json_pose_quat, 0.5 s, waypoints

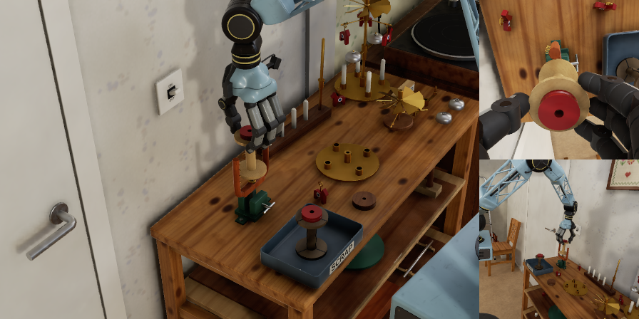R 701 0 223, -2 1 -100, -100 4 2, 63, tips 0 -44 175, 30 29 178, 0 42 178, -30 30 178. Camera -301 1046 1223, 57 -57 -59, -73 -68 -4
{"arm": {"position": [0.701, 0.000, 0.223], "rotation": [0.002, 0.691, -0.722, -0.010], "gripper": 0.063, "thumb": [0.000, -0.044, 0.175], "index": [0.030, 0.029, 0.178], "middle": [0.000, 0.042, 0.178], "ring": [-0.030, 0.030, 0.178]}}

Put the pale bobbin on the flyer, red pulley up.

{"arm": {"position": [0.701, -0.001, 0.195], "rotation": [0.001, 0.691, -0.723, -0.009], "gripper": 0.048, "thumb": [0.000, -0.018, 0.169], "index": [0.030, 0.013, 0.174], "middle": [0.000, 0.028, 0.176], "ring": [-0.030, 0.016, 0.175]}}
